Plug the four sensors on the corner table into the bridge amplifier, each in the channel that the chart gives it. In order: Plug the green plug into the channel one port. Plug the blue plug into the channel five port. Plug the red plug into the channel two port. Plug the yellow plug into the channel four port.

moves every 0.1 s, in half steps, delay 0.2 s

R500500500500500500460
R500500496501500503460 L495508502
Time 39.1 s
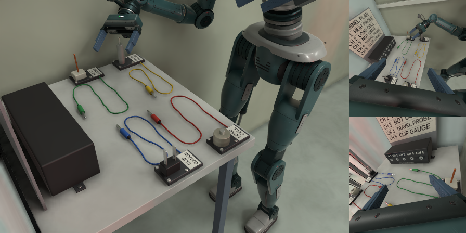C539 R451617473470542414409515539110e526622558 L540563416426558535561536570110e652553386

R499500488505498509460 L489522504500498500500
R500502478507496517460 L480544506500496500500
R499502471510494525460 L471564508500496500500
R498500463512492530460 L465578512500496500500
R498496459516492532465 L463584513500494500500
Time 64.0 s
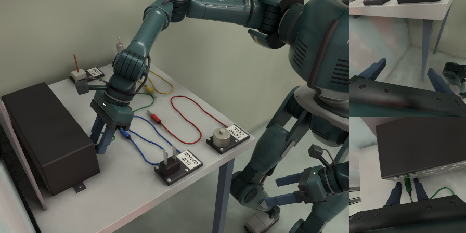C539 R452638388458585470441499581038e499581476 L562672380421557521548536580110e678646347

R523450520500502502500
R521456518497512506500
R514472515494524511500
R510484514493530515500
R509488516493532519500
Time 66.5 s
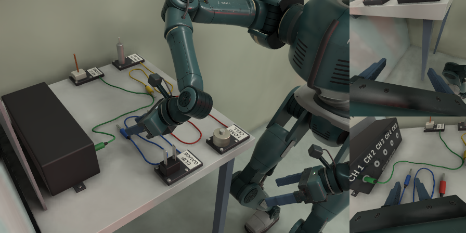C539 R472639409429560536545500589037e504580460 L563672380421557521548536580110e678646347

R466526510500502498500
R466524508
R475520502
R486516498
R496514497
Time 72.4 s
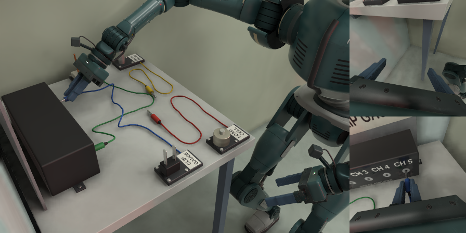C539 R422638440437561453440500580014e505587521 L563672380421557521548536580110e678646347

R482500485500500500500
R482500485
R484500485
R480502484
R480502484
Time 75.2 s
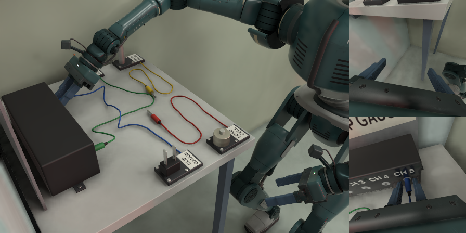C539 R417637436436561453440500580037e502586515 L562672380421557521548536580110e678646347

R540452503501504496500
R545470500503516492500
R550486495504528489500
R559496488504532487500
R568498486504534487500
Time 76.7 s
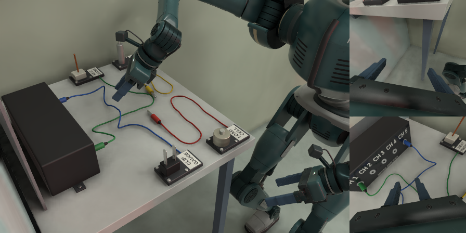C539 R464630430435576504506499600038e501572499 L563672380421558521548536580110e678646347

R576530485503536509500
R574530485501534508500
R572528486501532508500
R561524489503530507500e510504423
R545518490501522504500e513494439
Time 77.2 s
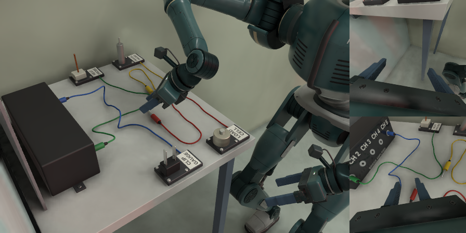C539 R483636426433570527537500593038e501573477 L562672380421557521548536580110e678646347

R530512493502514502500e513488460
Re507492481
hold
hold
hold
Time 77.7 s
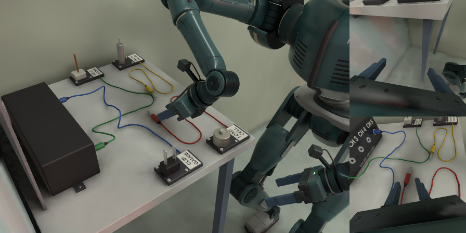C539 R492640424435567537550500587038e503571468 L563672380421557521548536580110e678645347

R500500500
hold
hold
R500498500
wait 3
R489508504500500502500
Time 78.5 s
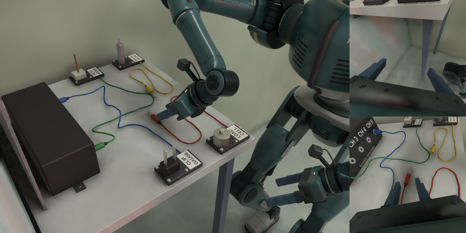C539 R492640424436567537549500587038e503571468 L563672380421557521548536580110e678645347

R478518508
R471524513
R471524513500502500500
R478522508
R487518504
R496516501
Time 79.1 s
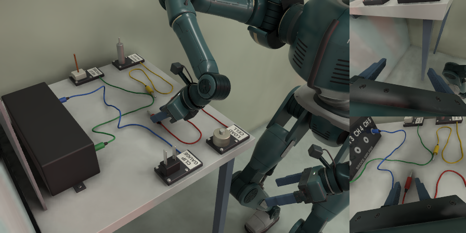C539 R486645427435566537550500586038e502574470 L563672380421557521548536580110e678645347

R500516502
hold
hold
R500506500498500500462
hold
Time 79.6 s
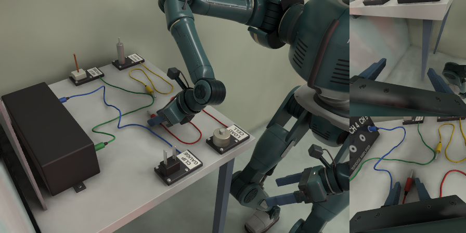C539 R485647427435566538550500587038e501575470 L563672380421557521548537580110e678645347

hold
hold
hold
hold
R496504497
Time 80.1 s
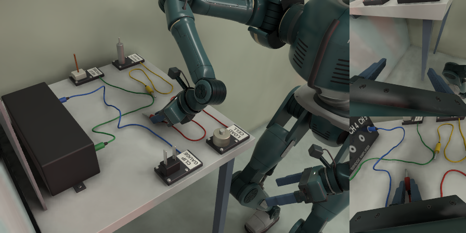C539 R486647428435566538550500586014e501576470 L563672380421557521548537580110e678645347

R498488500498496500500
R500468500498494500500
R500442502500490500500
R496432499500486498500
R491446496499478494500
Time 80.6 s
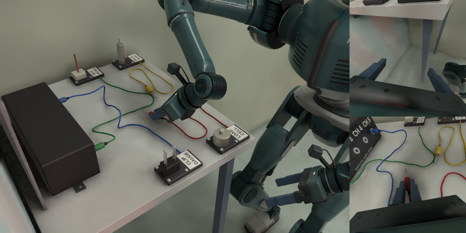C539 R485641428434567534547501589013e502572474 L562672380421557521548536580110e678646347

R485468491498472489500e504476545
R480482486496466487500
R477486484496466487500
R473490483496466487500
R473492483497466485500
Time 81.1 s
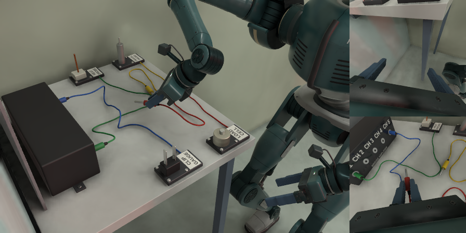C539 R482632426434573518525500597013e502567483 L563672380421557521548536580110e678646347

R472494485498464487500
R473496483497464491500
R471498483496466499500
R469500482497466508500
R471504483498464512500e501510529
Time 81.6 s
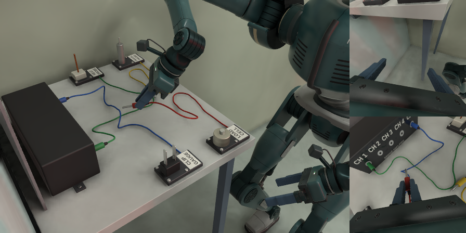C539 R474631420439579493491501600013e502570497 L563672380421557521548536580110e678646347

R471506483498464512500e501512529
R471506483496464513500e501516531
R471510483496466511500
R473510481496470509500
R469512480496474509500
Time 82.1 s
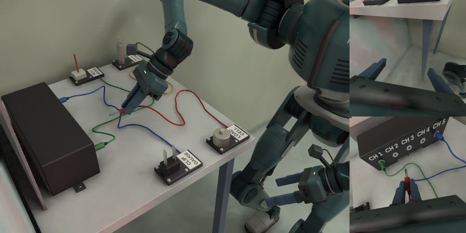C539 R467632416437573473462501592013e502573503 L562672380421557521548536580110e678646347

R464518475497478508500
R456522472497482506500
R460522473497484506500
R469516478497488504500e496506489
R484508487498494502500
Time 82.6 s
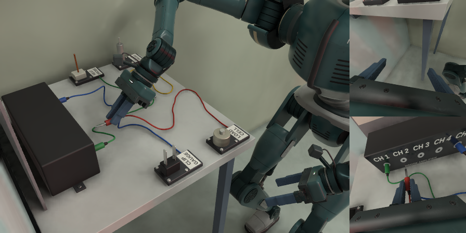C539 R457637410439568458443500582013e501578505 L563672380421558521548536580110e678646347

R495502495
hold
hold
R492500497
R485500493502500498500
R481500491e496506487
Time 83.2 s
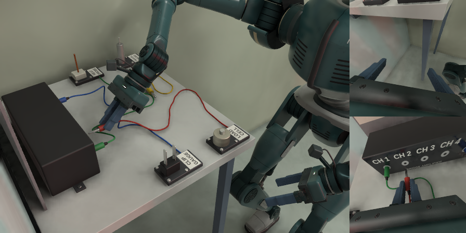C539 R454638407440566455440501580013e500579503 L563672380421557521548536580110e678646347

R484498489e496514491
R488500490
R488500490
R486500489
R484500489
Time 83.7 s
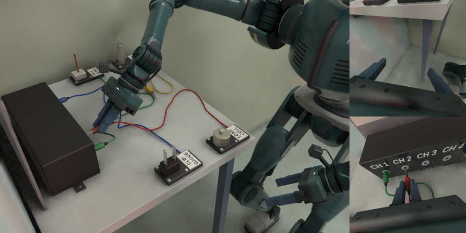C539 R450638405441567455440500580013e499580499 L562672380421557521548536580110e678646347

R482500489
R480500486
R478500486
R480500486
R480502486
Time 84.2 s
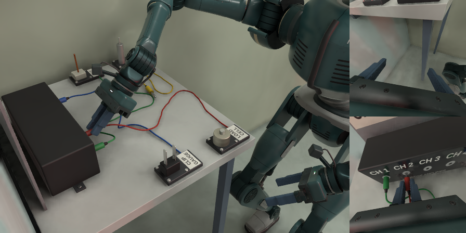C539 R446638402441568455440500580013e499581495 L563672380421557521548537580110e678646347

R480502486
R484502489
R485502491500500500500
R485502491
hold
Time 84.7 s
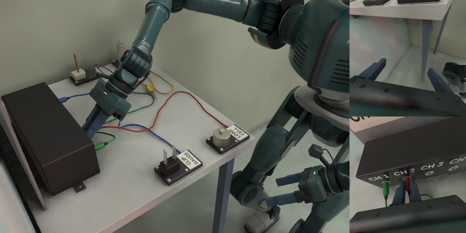C539 R444638400441568456440500580013e498581493 L563672380421557521548537580110e678646347

R489502494
R494502497
R500502500
R504500503
R504500503
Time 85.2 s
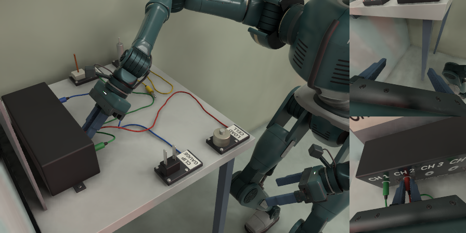C539 R443638400441568456440500580013e498581493 L563672380421557521548537580110e678646347

R504500503
hold
hold
R500500500500500500500
hold
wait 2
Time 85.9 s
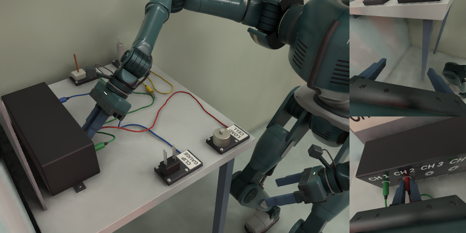C539 R444638400441567455440500580013e498581494 L562672380421557521548536580110e678646347

R502500502500500500510
hold
hold
hold
R502494500500500500515
R507478505
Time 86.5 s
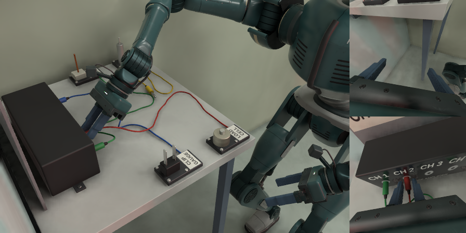C539 R444638401441567456440500580023e498581494 L563672380421557521548536580110e678646347

R516462513
R522450524
R524450535500494500500
R525466543500482500500
R525484551500470500500
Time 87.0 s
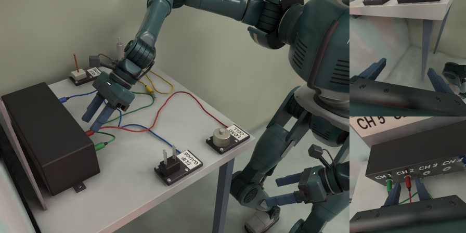C539 R447630404441567455439500580038e500578502 L563672380421557521548536580110e678646347

R529492564500466500500e526514590
R532494573498464502500
R535496575498462502500
R535500575500462500500
R535504575500464500500
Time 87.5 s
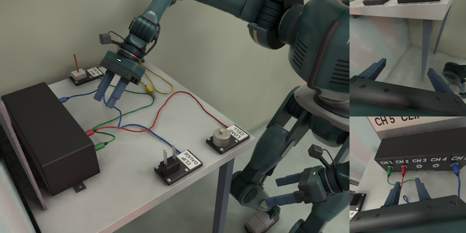C539 R454626418453567442422500563038e506581520 L563672380421557521548536580110e678646347

R535510575498464502500
R535516577498462500500
R535520577500462500500
R535524577500462500500
R537530578500462500500
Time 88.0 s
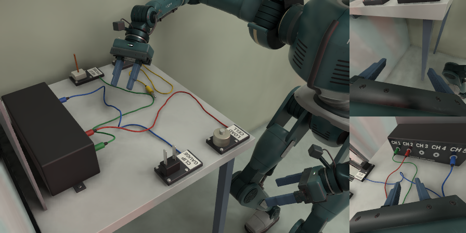C539 R465628440477565427405500530038e521595544 L563672380421557521548536580110e678646347

R536534580500464500500
R537536578500464500500e538532525
R533534575500464498500
R529530566500468498500
R522524549500478498500
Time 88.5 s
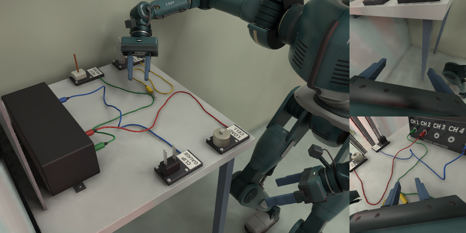C539 R473634459499564423400499501038e530602551 L563672380421557521548536580110e678646347

R515516531500486500500
hold
R501502504
hold
hold
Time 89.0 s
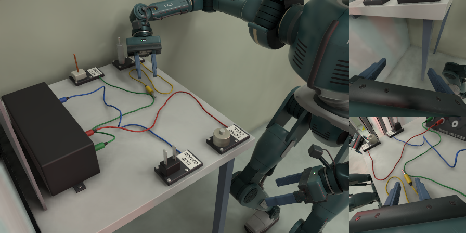C539 R479639470513564424402500483038e534605553 L563672380421557521548536580110e678646347

R502510486502500498487
R503520472502502498500
R505524462
R504524464500502500500
R503522474
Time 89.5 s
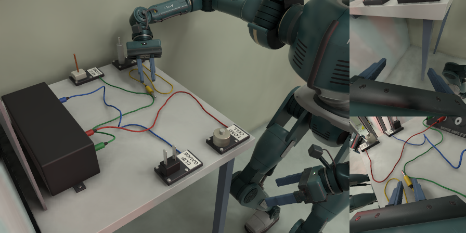C539 R479643465513564425401501483025e532604552 L563672380421557521548536580110e678646347

R498518487
R498516498
R500514500
hold
R500506500502502500475
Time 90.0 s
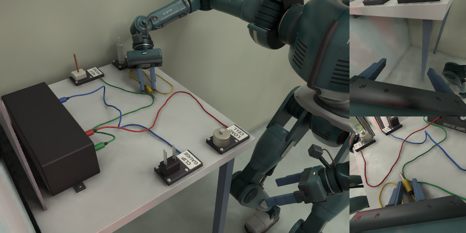C539 R479647462513564425401501484025e530602551 L562672380421557521548536580110e678646347

hold
hold
hold
hold
R500506500500500500500
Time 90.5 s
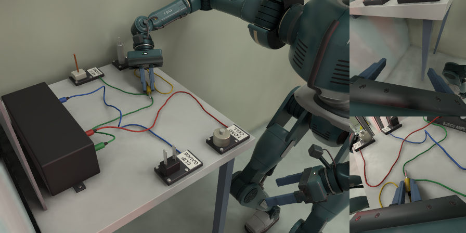C539 R480647462512564425401501484014e530602551 L563672380421557521548536580110e678646347

R500502500
R502488502500502500500
R504466503500504500500
R498442498500508500500
R491432492500514500500
R478446486500524500500
R469468480500532500500
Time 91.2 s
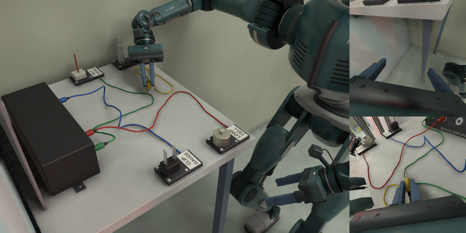C539 R479639462509564424401500489014e532603552 L563672380421557521548536580110e678646347

R460482473500536500500
R453488469500538500500
R449490466500538500500
R449492466498538500500
R447496466498540502500
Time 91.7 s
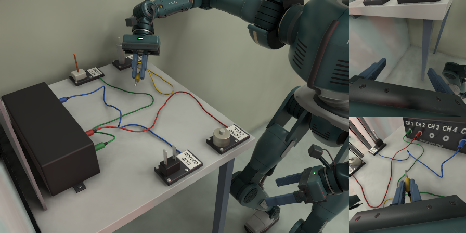C539 R470632455486565425402501519014e528600550 L563672380421557521548536580110e678646347

R447498466500540502500
R448502464500538500500
R447504466500538500500
R449508468500538500500
R451508469500538500500
